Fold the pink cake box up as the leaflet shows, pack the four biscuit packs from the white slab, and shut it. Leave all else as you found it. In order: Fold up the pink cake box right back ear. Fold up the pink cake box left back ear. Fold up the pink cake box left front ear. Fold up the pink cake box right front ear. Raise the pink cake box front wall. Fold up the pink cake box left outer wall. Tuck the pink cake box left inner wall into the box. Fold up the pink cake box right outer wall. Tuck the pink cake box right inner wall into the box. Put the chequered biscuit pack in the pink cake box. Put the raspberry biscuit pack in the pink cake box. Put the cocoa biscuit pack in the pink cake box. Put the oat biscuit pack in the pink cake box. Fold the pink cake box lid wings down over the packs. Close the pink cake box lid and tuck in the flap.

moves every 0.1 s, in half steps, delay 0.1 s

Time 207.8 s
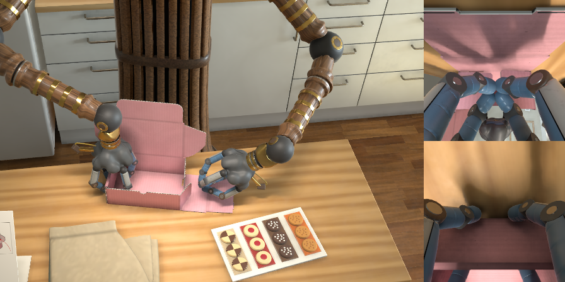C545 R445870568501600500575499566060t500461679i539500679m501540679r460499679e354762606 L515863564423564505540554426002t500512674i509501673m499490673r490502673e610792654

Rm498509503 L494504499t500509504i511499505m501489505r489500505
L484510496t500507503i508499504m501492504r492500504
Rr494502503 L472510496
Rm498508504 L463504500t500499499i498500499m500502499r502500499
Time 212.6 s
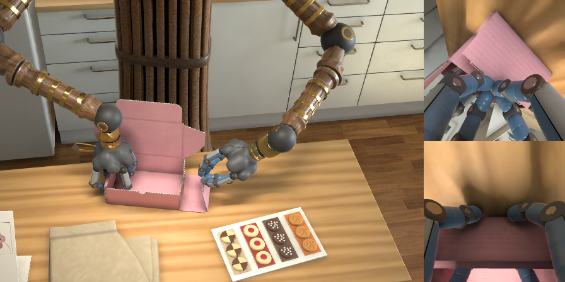C545 R445871568501600500575499566057t500461679i539500679m498537678r462501678e355762606 L514853564426567505567574495005t500509675i516500679m500484679r484500679e616782649

L453540505499500495500t500514507
Rm496508504 L463548504500500493500t500509504
Rr494502503 L476552505499500490500t500505502
Rr493502503 L489546503t500503501e486506485
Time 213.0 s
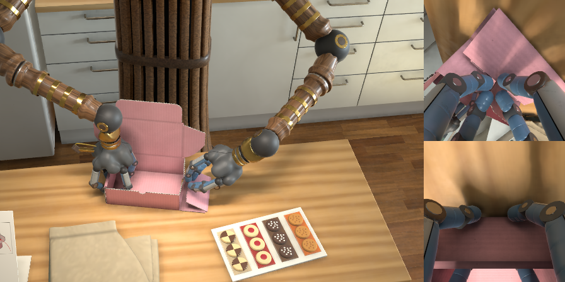C545 R445871568501600500575499566057t500461679i539500679m498537678r462501678e355763606 L506864565430571505571571494016t500521681i516500679m500484679r484500679e611785645

Rm497509504 L502534501t500501500e491506492
L509520501e495506497
Rm497510504 L509510501t500502501e498504499
Rm498510504r492502503 L526494499500500500500e507498508
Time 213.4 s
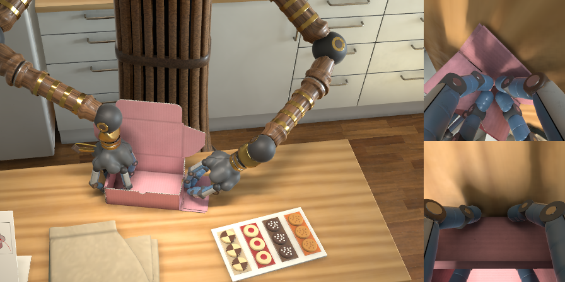C545 R445871568501600500575499566057t500461679i539500679m498537678r462501678e355763606 L507868565430571505571570494010t500514678i516500679m500484679r484500679e610786644

L555476497501500503500t500506503e518492522
Rm498511504 L576476495500500507500e520494530
Rr491501504 L581492496501500510500e512502528
Rm499511504 L555508497500500507500t500501500e500508516
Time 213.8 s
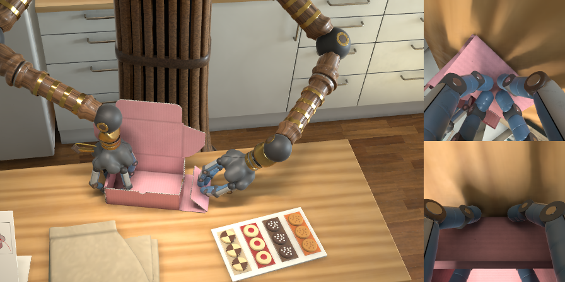C545 R445871568501600500575499566057t500461679i539500679m499537678r462501678e355763606 L521865564427568505568573495016t500520681i516500679m500484679r484500679e614785651

L514516499t500497498e493510500
Rm499512504 L490512501t500496498
Rr490501504
Rm499513505 L495500501500500500500
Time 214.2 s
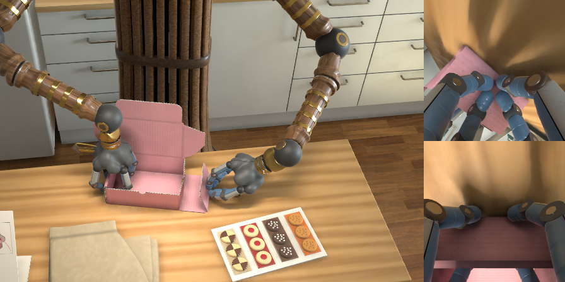C545 R445871568501600500575499566057t500461679i539500679m499538678r463501678e355763606 L523867563426567505567574495012t500517679i516500679m500485678r484500679e613787651

Rr489500504
Rm500513505 Lm500498501
hold
Rr488500504 L497500501
R495518504m500514505 L495508501
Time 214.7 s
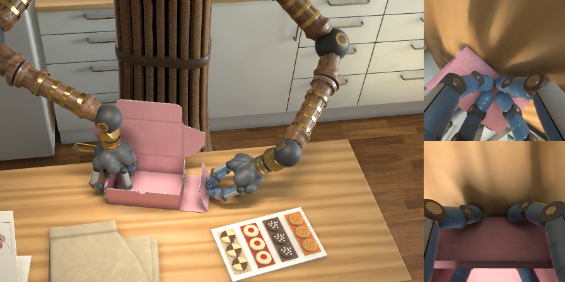C545 R445871568501600500575499566057t500461679i539500679m499538678r463501678e355763606 L523867564426567505567574495011t500516679i516500679m500485678r484500679e613787651

R494518503r487500505 L490516501
Rm501514506 L482510503
Rm502514505r488498504 L477500503498502499500
Rr487498504 L481490505488510500500i500499500
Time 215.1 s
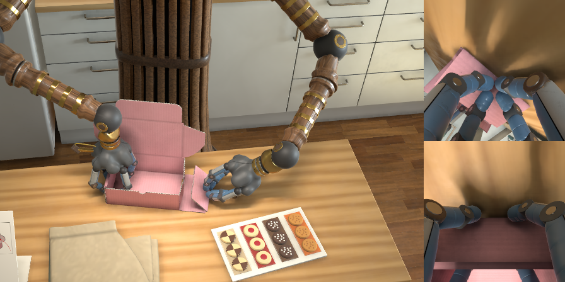C545 R445871568501600500575499566058t500461679i539500679m498538679r462502679e354762606 L521869564426567505567574494012t500516679i515502678m500484679r485501678e612788651

L485482505480518502500m500501500
Rm503514505r487497504 L485472505476522502500e504494500
L483462506473524503500t500496499e507490500
Rr486497504 L475460507473526503500t500495498
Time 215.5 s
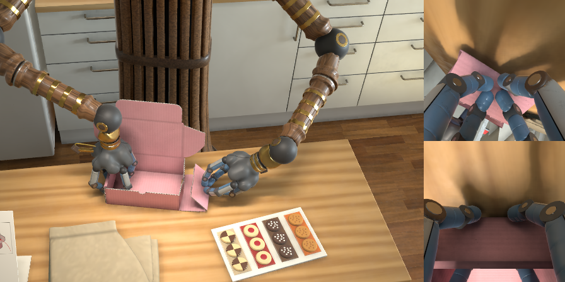C545 R445871568501600500575499566058t500461679i539500679m499538679r462501679e354762606 L519864565426568505564572471015t500520681i515500679m500485679r484500679e614787652

R497520505 L470462508473526503500t500494497m501499500
Rm503515505 L463466509472526505500t500493497
L460470509474526506500
Rm503516505 L456476512475526504500i502502501
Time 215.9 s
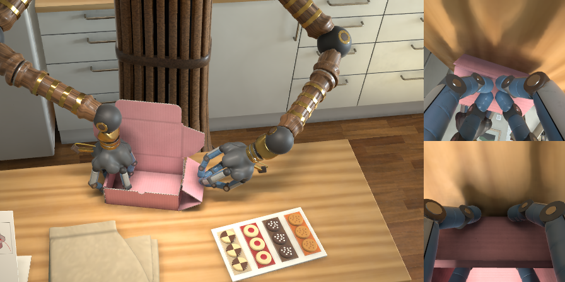C545 R444871568501600500576499566057t500461679i539500679m499538679r461500679e354762607 L515855565426568504555564446011t500514678i513498677m500484679r484500679e614786652

L454482513476524502500t500498499i503503502e491504488
Rr486498505 L454490513477524503500i505503503e489506487
L455496506481520505500t500502501i506504503e484512484
L456502489489512507500t500503502i508504504m500501500
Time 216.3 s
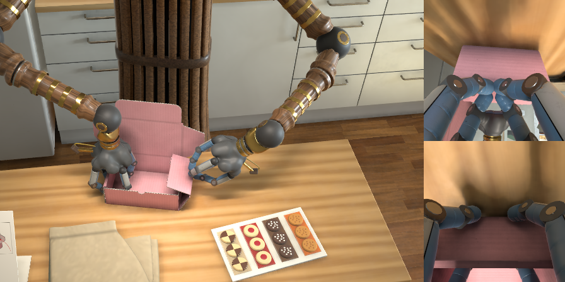C545 R444871568501600500576499565058t500461679i539500679m499538679r461500679e354762607 L506852567426567505544554428008t500511676i512498676m500484679r484500679e613786650

Rm504516505 L462506474496504507500t500504502i508504504
L478504478500500504500
Rm504517505 Lt500502501i500499500m500502499
L498500499t500502501i498498499r500502500
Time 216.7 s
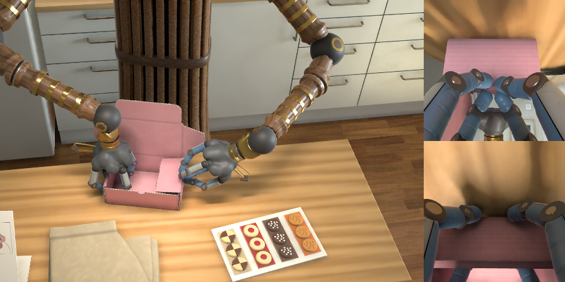C545 R444871568501600500576499566058t500461679i539500679m499538679r462500679e354762607 L501852563424564506540554426012t500515678i519502680m500482680r484499679e609789647

Rm504517505 Li497498499m500503498
hold
Rm505517505 L496500500499500497500t500503500i499498498m501500498r497502500
L491498499498500487500m501499499r497503500
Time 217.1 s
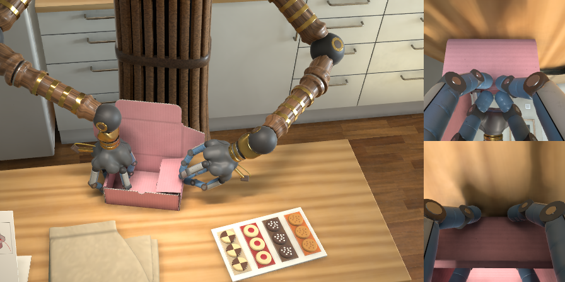C545 R444871568501600500576499566058t500461679i539500679m499538679r462500679e354762607 L501852563424565505541554426014t500517679i519501680m499483679r484499679e609789647

L487498499500500477500t500503500i500498498m501498499r496503500
Rr485497504 L486500501502502471500t500503500i502498499m501496500r494502500
Rm505518505 L485500503506502469500t500503500i504498499m501495500r494502500e496442426
L485502503510502467500t500504500i506499500m501493501r492502501
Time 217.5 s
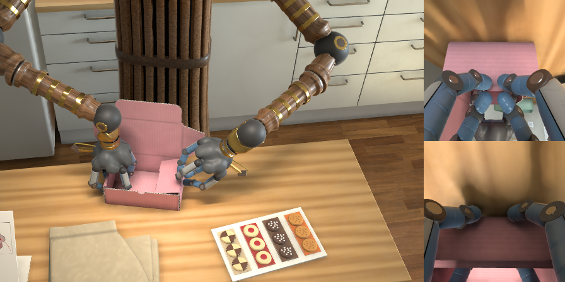C545 R444871568501600500576499565058t500461679i539500679m500538679r462500679e354762606 L499853563438578507550546427021t500521679i520500678m500480678r478500678e610779635

L486502501513502466500i506499501
L489502503513502473500t500505500i508499501m500495501r493502501
L492504502511502481500i507499501r495502500
L492504502510502483500i506499500
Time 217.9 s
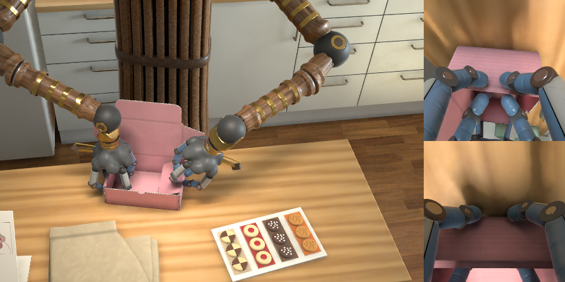C545 R444871568501600500576499566058t500461679i539500679m500539679r460500679e354762606 L498854564455588516558542430032t500526679i528499678m501474679r471501679e605770621

L494502503510502483500t500504500i506500500m499497500r496501500
Rm505518505 L494504503512504484500t500504500i501501500
Rr487498504 L492506502512504484500i499501501
Rr488498504 L492504502510504483500m500499500
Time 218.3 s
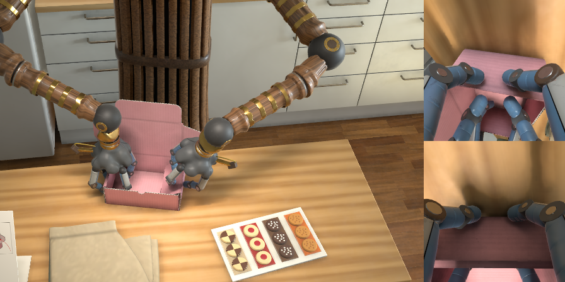C545 R444871568501600500576499565058t500461679i539500679m500539679r460500679e354762607 L497855564467591524561540432039t500530679i532500679m500471679r467501679e598765612

L493506505511504481500t500504500i501500500m500496500r498500500
L492508507515506478500t500504500m500497500
Rr489498504 L489508507519508474500t500504500i504500499m500496500r497500499e428478440
L489506507521510475500i504499500m500496500r497500499e421480441
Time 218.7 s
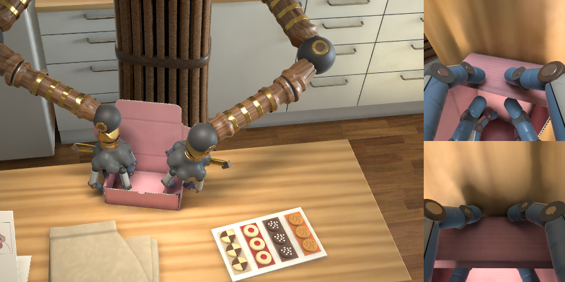C545 R444871568501600500576499565058t500461679i539500679m500539679r460500679e354762607 L496856566483592535565537433046t500534679i533501679m500468679r465500679e587761601

L489506507521510475500t500502500i506499500m500495500r496500499e419488449
Rm505518505 L491504508522510478500t500503500i506499500m500495500r495500500e419494456
Rr490498504 L492502509522508482500t500504500i506499500m500496500r495501500
L495500509521506487500t500505500i506499500m500496500r495501501
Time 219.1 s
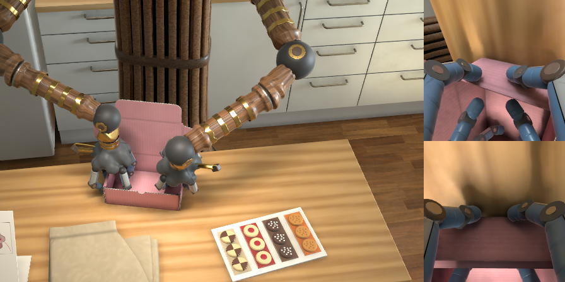C545 R444871568501600500576499566058t500461679i539500679m500539679r460500679e354762607 L495857568500586551566538435056t500538679i539500679m500463679r460500678e572759592

L499498506522504494500t500505499i503500500m500496500r495501500
L507496504521506500500t500505500i502500500m500495500r494501501
L517498503518508501500i502500500m500495500
Rr491497504 L522498501514508503500t500503500i503500500m500495500r495501500
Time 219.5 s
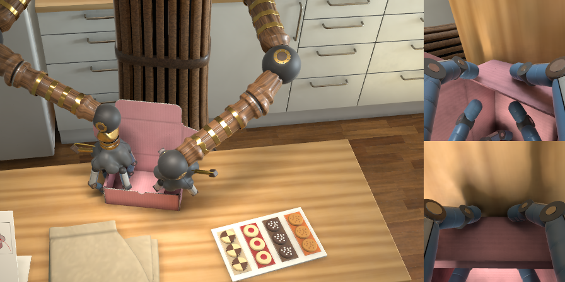C545 R444871568501600499576499566058t500461679i539500679m500539679r460500679e354762607 L496856569504577563564547439066t500544679i543500679m500458679r452500679e564762591

L524498498509510508500t500503500i504500500m500495500r496501500
L524500498505508507500t500503500i504500500m500496500
L522500499501508505500
L519500499500508504500r503502499e499496497
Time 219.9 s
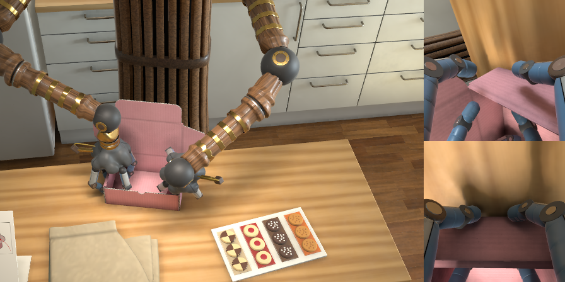C545 R444870568502600499576499566059t500461679i539500679m501539679r460500679e354762607 L501856568504574567557553437075t500547679i547500679m500453679r446499679e565763591

Rr491497503 L514500499500506504500r505503499e498494496
Rr492498503 L510500499501504503500r507503499
L508502498501504503500r508503499
Rm504515504 Lr510503498
